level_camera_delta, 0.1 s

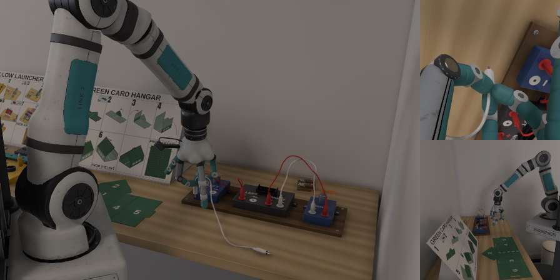R -27 516 1106, 1 99 11, 84 -7 54, 2, tips 0 -9 132, 100 -33 140, 6 7 132, -5 7 133, -93 -30 144. Base. Camera 617, 1 33 94, 100 -3 0

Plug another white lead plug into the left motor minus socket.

R509500506499467497498t500512490i500500500m493491491r508490490l502500501 B500500500
